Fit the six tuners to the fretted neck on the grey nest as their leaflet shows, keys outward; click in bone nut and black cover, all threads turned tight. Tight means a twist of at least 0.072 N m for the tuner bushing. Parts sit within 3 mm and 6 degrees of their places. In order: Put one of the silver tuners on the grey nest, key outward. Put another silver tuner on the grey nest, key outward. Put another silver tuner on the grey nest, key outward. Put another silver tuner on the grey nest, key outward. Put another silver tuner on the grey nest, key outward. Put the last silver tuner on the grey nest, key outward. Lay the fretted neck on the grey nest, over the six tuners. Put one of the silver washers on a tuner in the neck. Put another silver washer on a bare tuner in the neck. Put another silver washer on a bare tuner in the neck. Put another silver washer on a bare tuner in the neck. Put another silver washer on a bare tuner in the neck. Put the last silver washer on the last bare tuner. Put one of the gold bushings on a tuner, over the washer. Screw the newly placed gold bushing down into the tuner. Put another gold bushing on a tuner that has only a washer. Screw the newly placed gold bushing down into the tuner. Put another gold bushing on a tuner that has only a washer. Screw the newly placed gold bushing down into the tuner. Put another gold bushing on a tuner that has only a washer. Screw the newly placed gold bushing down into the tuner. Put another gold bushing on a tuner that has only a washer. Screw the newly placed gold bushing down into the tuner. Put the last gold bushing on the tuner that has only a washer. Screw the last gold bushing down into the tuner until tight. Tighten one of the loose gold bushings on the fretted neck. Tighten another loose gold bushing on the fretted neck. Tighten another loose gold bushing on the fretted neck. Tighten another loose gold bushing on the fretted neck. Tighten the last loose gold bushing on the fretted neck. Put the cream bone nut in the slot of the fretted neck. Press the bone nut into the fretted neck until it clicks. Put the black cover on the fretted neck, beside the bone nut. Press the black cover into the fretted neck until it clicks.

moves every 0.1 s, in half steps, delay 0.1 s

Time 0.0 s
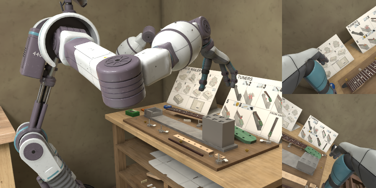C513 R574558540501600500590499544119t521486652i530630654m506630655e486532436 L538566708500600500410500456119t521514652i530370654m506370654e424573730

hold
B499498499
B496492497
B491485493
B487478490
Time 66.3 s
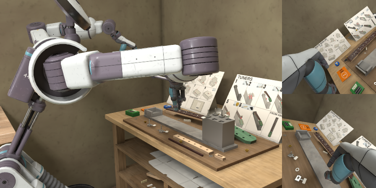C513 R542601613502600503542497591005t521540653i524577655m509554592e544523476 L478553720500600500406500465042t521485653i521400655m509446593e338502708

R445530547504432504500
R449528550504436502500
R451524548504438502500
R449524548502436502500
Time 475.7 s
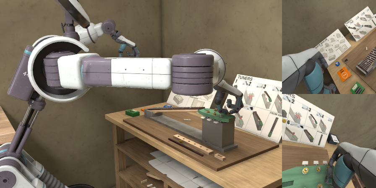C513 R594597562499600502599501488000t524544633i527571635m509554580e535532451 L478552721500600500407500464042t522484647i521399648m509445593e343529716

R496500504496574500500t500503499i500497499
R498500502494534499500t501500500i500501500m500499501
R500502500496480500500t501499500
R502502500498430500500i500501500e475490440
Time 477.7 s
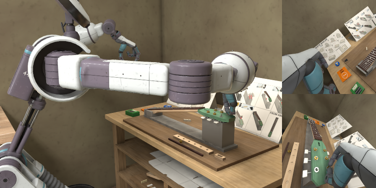C513 R595597563500600500505500600000t524544633i527572636m509555593e532536446 L478553721500600500407500464042t522484647i521399648m509445593e343529716

R500500498500564500500m500500496
R498500498500566498500t501507497m500500496
R498500498500566498500m500500496
R498500498500566498500m500500496e493480489
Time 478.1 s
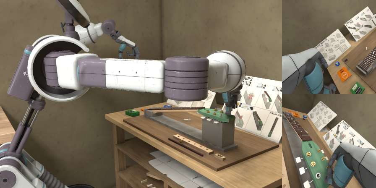C513 R595597563499600499548501588000t524544633i527572635m509555587e529533442 L478552721500600500407500464042t522484647i521399648m509445593e342529716

R498500498500566498500
R498500498500568498500m500500496
R498500498498574498500
R498500500498580500500m500500496e523494536
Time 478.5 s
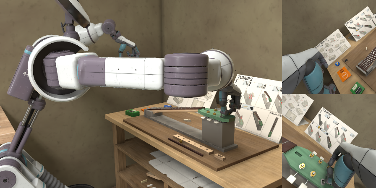C513 R595597562499600500584500554000t524544633i527572635m509555582e529530441 L478552721500600500407500464042t522484647i521399648m509445593e343529716

R496502500498586500500
R496502500496594498500m500501498e538494568
R496500502496600498500i501492496
R496500502496604498500e545500599
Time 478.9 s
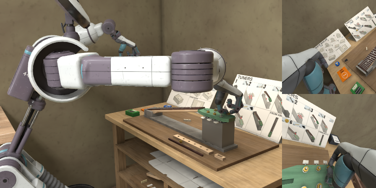C513 R594597562499600501600501492000t524544633i527572635m509555579e535530451 L478552721500600500407500464042t522484647i521399648m509445593e343529716

R496500502496582498500t501504499i501496499
R498500502494542499500t500501500i500501500
R500500502496514502500t500499500
R500502500
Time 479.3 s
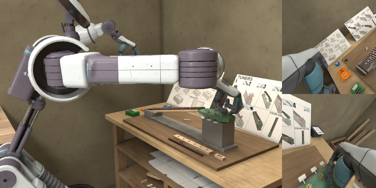C513 R594597562500600501585500447000t524544633i527572636m509556579e541530465 L478553721500600500407500464042t522484647i521399648m509445593e343529716

Rt501498500i500502500
Rt500497500i499503500m500499505
Rt500498500m500500507
R500500500500476500500m500500507
